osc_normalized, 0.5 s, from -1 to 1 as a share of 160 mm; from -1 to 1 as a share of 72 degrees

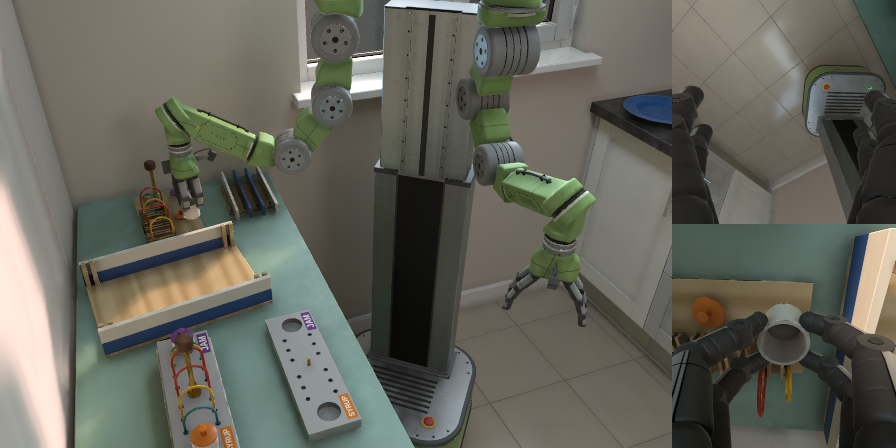R 247 -561 116, -1 0 -100, 66 75 0, 24, tips 19 -20 146, 18 20 146, -18 20 146, -18 -20 146. L 371 377 127, 0 0 -100, 0 -100 0, 126, tips 18 74 147, 18 -74 147, -18 -74 147, -18 74 147. Base. Camera 1428 335 974, -78 -31 -55, -36 93 -1

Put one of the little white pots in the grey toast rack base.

[0.478, 0.514, 0.160, -0.001, 0.010, 0.118, 0.85, 0.000, 0.000, 0.000, 0.000, 0.000, 0.000, 0.000, 0.000, 0.000, 0.000, 0.000, 0.000, -0.002, 0.003, -0.001, 0.000, 0.000, 0.000, -1.00, 0.000, 0.000, 0.000, 0.000, 0.000, 0.000, 0.000, 0.000, 0.000, 0.000, 0.000, 0.000, 0.000, 0.000, 0.000]
